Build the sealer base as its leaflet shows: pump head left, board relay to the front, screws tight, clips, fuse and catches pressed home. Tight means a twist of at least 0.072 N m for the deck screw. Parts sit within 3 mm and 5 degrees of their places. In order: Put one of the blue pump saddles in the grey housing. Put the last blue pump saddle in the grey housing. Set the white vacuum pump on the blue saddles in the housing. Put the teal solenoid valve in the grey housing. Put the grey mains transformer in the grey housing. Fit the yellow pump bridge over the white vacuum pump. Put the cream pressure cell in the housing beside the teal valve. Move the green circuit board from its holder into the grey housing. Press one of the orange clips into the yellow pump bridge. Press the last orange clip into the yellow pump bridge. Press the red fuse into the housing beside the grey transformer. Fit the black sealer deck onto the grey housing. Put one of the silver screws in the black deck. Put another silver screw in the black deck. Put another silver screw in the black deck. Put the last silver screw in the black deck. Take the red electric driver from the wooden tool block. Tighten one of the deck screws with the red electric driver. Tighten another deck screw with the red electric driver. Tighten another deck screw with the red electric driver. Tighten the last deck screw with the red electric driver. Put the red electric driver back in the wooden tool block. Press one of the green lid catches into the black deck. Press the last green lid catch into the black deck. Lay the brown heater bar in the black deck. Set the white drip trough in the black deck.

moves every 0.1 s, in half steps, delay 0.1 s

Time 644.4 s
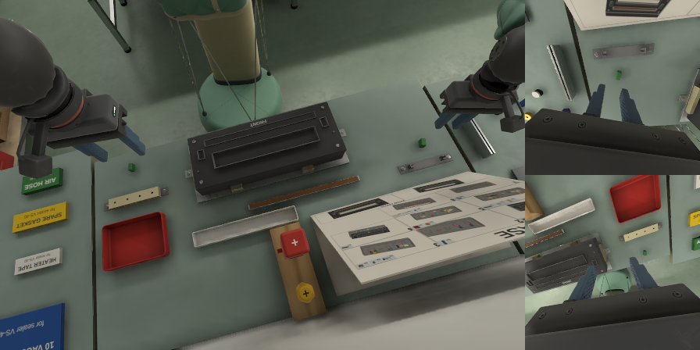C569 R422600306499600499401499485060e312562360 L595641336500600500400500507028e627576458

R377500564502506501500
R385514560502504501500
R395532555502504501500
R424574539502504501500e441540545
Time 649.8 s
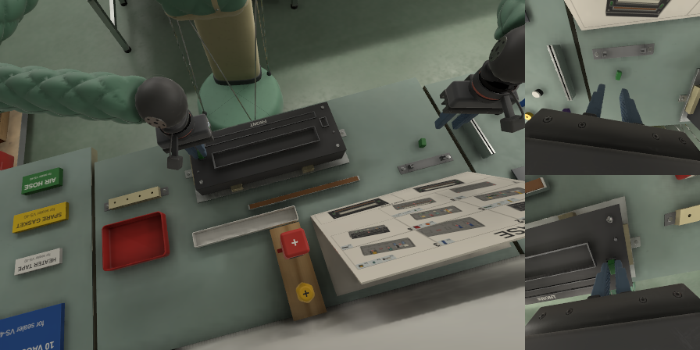C569 R444646324500600500403500475011e321586354 L595641336500600500400500506028e627576458

R500506500
R500510500
R500514500
R500516500
R500518500
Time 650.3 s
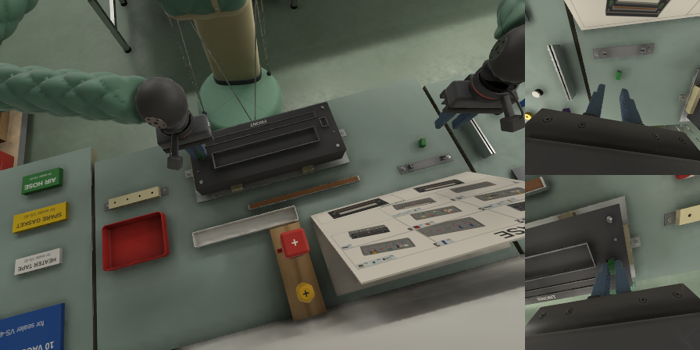C569 R444646324500600500403500475011e321586354 L595641336500600500400500506028e627576458

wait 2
R500510500
R500504500
R500498500
R500496500
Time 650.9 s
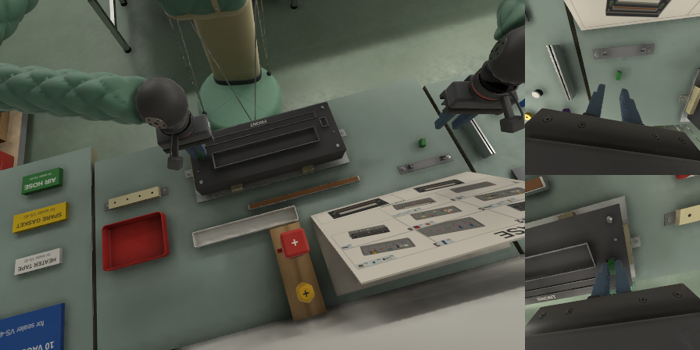C569 R444646324500600500403500475011e321586354 L595642336500600500400500506028e627576458

R500494500
hold
hold
R499496502498500499519
R499498502
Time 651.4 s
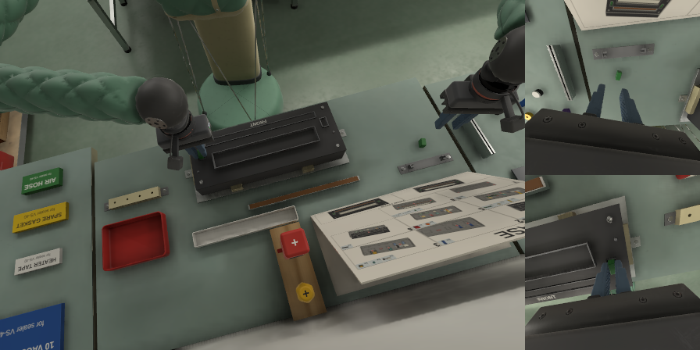C569 R444646324500600500403500475011e321586354 L595641336500600500400500506028e627576458

R499498502500500500500
hold
hold
hold
